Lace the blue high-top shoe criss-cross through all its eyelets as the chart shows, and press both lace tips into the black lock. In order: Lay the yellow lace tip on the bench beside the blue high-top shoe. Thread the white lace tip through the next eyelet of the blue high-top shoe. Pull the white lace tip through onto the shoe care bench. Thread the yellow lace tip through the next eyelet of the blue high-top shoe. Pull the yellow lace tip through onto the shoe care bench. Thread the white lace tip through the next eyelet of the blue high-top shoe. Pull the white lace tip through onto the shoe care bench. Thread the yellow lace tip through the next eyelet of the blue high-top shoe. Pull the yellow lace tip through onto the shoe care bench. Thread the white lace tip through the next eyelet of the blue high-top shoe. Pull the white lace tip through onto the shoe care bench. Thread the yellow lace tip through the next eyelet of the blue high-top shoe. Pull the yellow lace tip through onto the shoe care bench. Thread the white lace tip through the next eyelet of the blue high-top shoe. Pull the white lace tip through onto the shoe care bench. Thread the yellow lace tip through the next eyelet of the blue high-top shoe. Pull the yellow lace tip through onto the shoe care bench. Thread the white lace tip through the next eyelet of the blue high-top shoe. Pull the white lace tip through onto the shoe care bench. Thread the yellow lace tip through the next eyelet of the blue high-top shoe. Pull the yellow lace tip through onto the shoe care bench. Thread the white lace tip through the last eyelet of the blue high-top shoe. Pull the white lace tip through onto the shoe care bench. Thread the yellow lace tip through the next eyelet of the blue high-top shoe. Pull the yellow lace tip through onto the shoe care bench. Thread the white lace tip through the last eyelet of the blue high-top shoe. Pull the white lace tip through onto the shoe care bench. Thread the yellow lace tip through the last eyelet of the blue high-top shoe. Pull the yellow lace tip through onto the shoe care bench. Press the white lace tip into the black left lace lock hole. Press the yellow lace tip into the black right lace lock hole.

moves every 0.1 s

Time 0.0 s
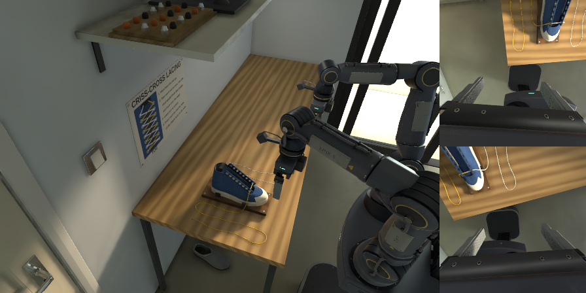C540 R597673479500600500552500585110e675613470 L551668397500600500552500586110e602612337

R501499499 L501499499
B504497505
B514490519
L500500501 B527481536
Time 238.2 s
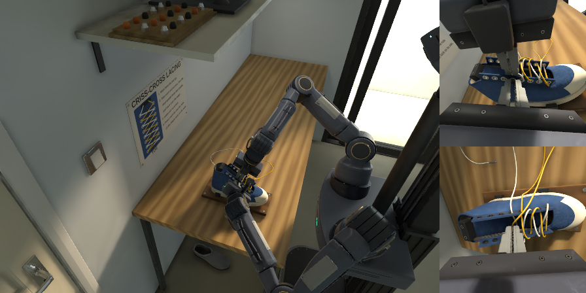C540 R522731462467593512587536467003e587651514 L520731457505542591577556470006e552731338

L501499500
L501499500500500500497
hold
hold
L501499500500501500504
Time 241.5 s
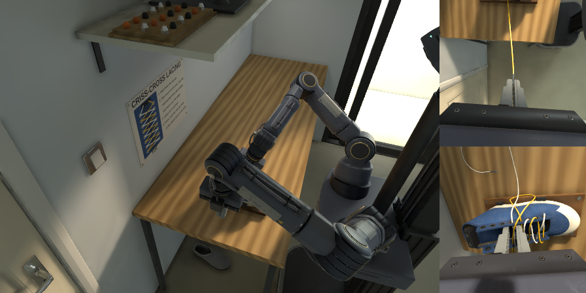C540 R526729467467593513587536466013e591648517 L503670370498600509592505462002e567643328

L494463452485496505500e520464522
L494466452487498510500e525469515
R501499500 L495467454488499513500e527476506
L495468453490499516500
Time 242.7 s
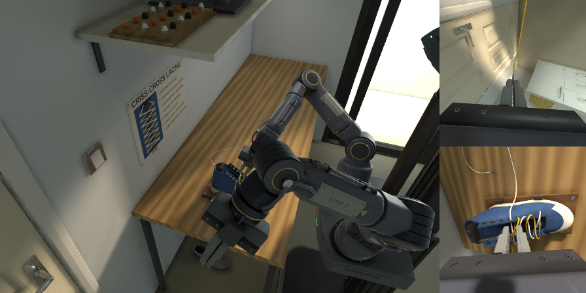C540 R528725466467593513587536466013e593646517 L495631315448581474582539458002e593623332

R510486497 L497484479
R508489498 L499490486
R506492499 L500494492
L501496496
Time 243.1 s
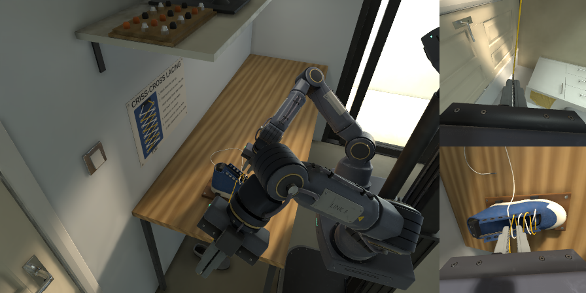C540 R531721465467593513587536466013e596643517 L493628310448581473582539458002e588625332

hold
hold
hold
hold
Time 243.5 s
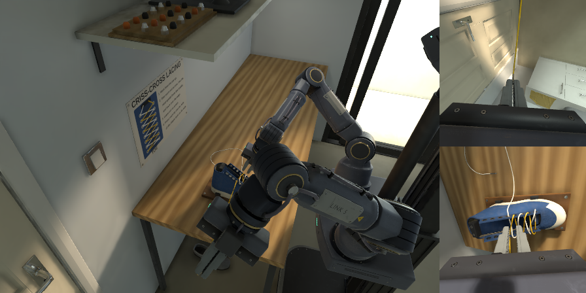C540 R531721465467593513587536466013e596643517 L493628309448581473582539458002e588625332

hold
L502498503
hold
hold
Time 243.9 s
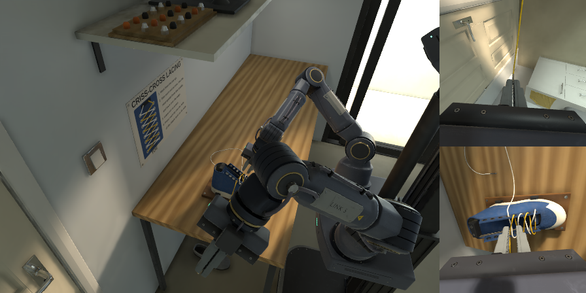C540 R531721465467593513587536466013e596643517 L493627310448581473582539458002e588625332

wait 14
R502499503500498500500 L504501503501499500500
R503498506500495499500 L505505507502497500500
R505496510500492497500 L507511513503494499500
R507495513501488495500e509504513 L509516519504491498500
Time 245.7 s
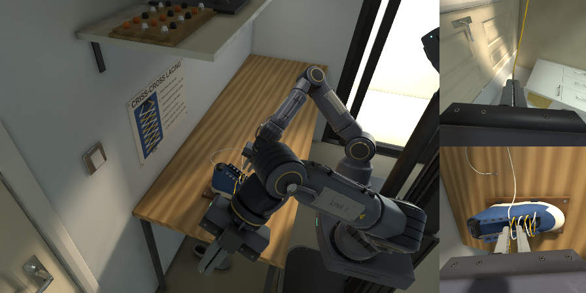C540 R532721467468594511590534471013e598643519 L495630312450582473584539462002e590624332

R507494516501485494500e511505516 L512522525506488496500
R508494518501483494500e513505516 L514527529508486496500
R509493520501482493500e514504516 L515530533509484496500
R510493521501482493500e513505515 L516531534509484495500
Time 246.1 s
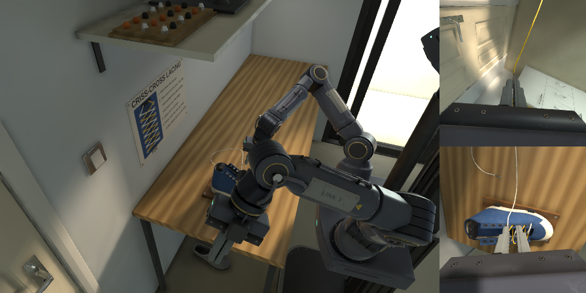C540 R534718474475597506596526494013e603644525 L499641323459587472591537483002e595621334

R509494520501483493500 L516530534508484495500
R508494520501482493500 L515532535509483495500
R509493520501482492500 L515532535509483495500
R509493520501482492500 L515531534509483495500
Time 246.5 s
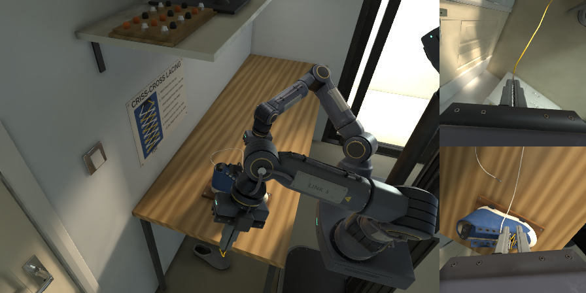C540 R538716482484599501597516519013e608646530 L505654338472593475595531510002e596620336

R509494520501482493500e505508509 L516531534509484495500e495503498
R509494520501482493500e504509509 L516532536509483496500e493504497
R508495520501483493500 L515532536509483496500
R504497520501483494517 L515531536509483495500
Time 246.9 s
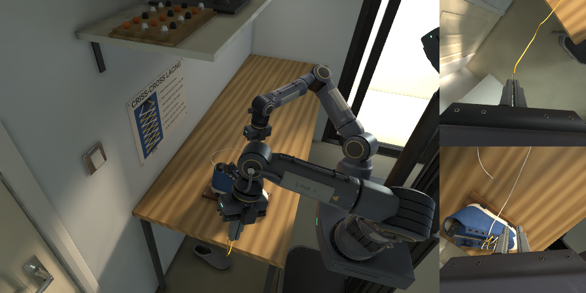C540 R541713490494600499590506542013e610649533 L511667352483597480591523535002e594621336

R496506520501483495500 L515531535509483495500
R487515520501484496500 L514531535509483495500
R476525518501486497500e478526502 L514531535509483496500
R469531517501487499500e474530500 L515532535509483496500
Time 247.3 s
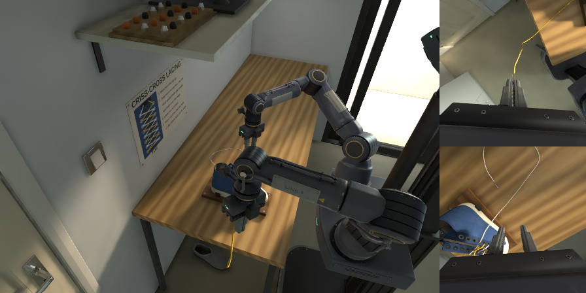C540 R536719498500600500579500562030e606655535 L517680366494599490581511558002e590622336

R465536517500487500500e472533497 L516533535508483497500
R463538519500487501500e473534495 L515534533506483498500
R463538518501488501500 L515534531503483500500
R464536517501488501500 L516536529501482501500
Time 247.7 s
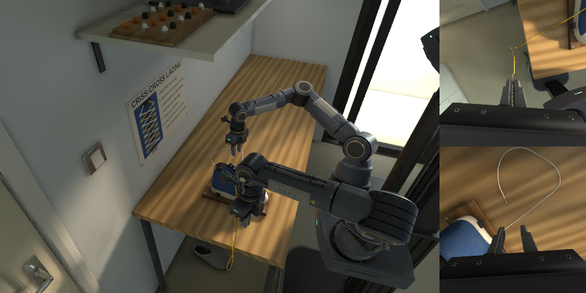C540 R521734506501600500566500575030e594669533 L523695380498600497564504577002e586624336

R467532515501489501500 L516538528499482502500
R470529514500490501500 L517540528497481503500
R479521510500493501500 L517540528496481503500e473510509
R487512506500496501500 L518540527496482503500e470512511
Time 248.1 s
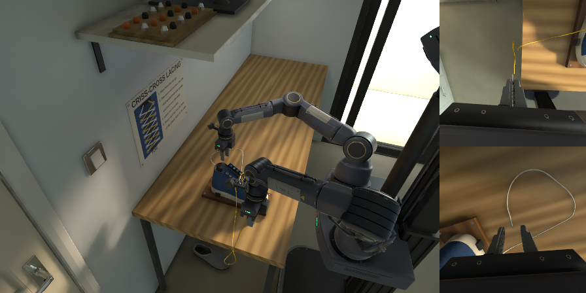C540 R509746511501600499555500583030e585679527 L529711392496600492542509590002e579626339

R494504503501498501500 L518539525497483503500e469512515
L519539525497483504500e468512520
R501499500 L520539525497483504500e467514525
L522540525496483504500e466516530
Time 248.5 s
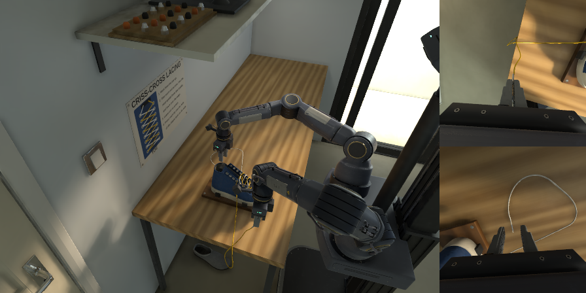C540 R508748512500600500554500584030e584680526 L537728402494599486519515597002e566631347

L522538524496485505500e468517534
L523538523496486505500
L525538522496487505500
L525535521497488505500
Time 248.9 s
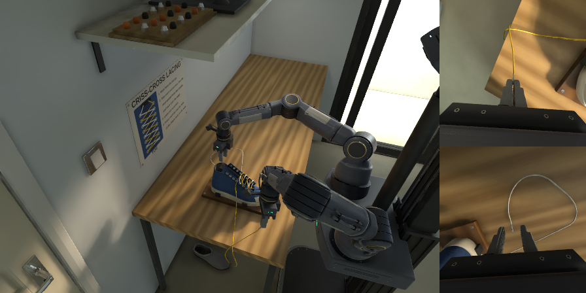C540 R508748512500600500554500584030e584680527 L546744411491597478498522598002e554638363

L526531522497489504500
L526525522498492503500
L526519522499495502500e489518537
L525514521500497501500
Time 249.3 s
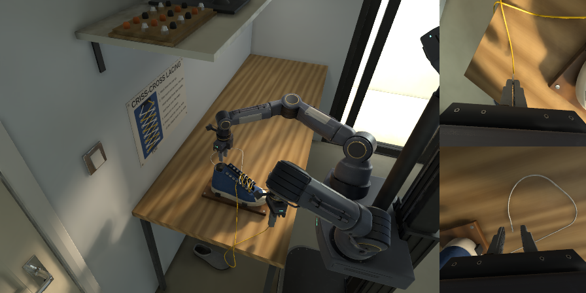C540 R508748512500600500554500584030e584680527 L556755420489596473485525596002e548645381

L522510518500498500500
L518506515
L513503510
L509502506500500500528
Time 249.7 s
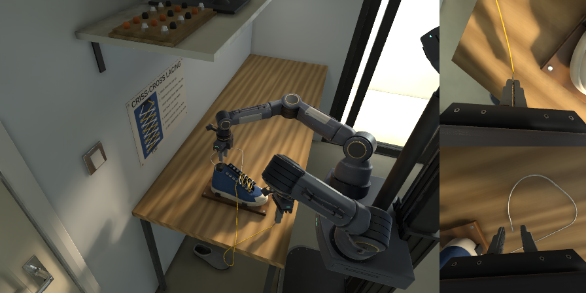C540 R508748512500600500554500584030e584680527 L564758427490596473484525595002e547649391

L504501502
hold
hold
hold
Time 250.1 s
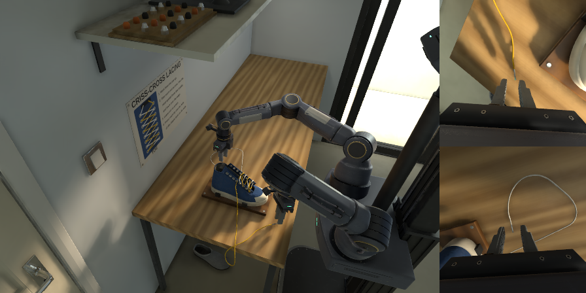C540 R508748512500600500554500584030e584680527 L565759427490596473484526595029e547649392

hold
hold
hold
hold
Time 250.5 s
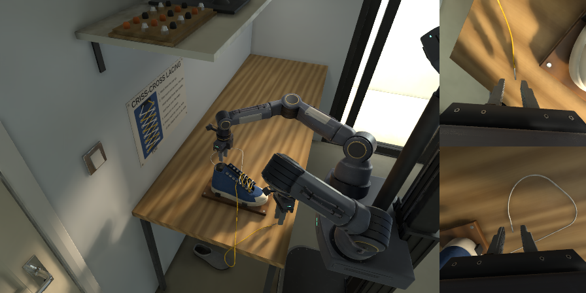C540 R508748512500600500554500584030e584680527 L565759427490596473484525595030e547649392

hold
R500498498 L500500498
hold
hold
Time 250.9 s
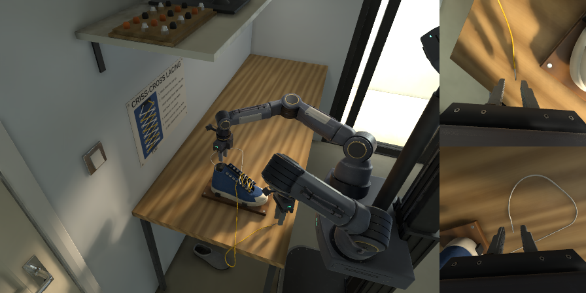C540 R507747512500600500554500584030e584679526 L564759427490596473484525595030e547649392

hold
hold
hold
hold
